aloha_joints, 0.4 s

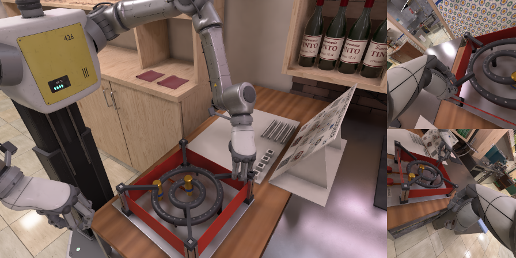R joints 41 97 -63 141 50 -37 43, 487 -323 220, 0 0 -100, 85 53 0, 32, tips 15 27 134, 26 76 135, 7 75 135, -11 43 71. L joints 104 31 -141 85 63 12 56, 728 51 144, -1 -3 -100, -54 84 -2, 5, tips 17 -39 134, 25 -60 136, 7 -60 135, -11 -47 60. Torso joints 865. Base. Camera 895 -445 676, -43 69 -58, 86 50 -5
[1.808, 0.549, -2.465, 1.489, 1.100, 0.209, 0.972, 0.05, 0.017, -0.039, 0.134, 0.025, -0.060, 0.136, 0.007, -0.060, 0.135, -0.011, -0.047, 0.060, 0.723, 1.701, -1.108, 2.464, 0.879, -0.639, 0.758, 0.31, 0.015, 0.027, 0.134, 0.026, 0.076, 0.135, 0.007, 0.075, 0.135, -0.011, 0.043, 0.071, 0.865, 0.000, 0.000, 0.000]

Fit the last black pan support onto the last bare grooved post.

[1.803, 0.530, -2.476, 1.475, 1.094, 0.206, 0.974, 0.00, 0.017, -0.052, 0.129, 0.024, -0.053, 0.132, 0.007, -0.054, 0.131, -0.011, -0.047, 0.060, 0.723, 1.700, -1.108, 2.464, 0.879, -0.639, 0.759, 0.32, 0.014, 0.026, 0.134, 0.026, 0.076, 0.136, 0.007, 0.076, 0.136, -0.011, 0.044, 0.071, 0.865, 0.000, 0.000, 0.000]
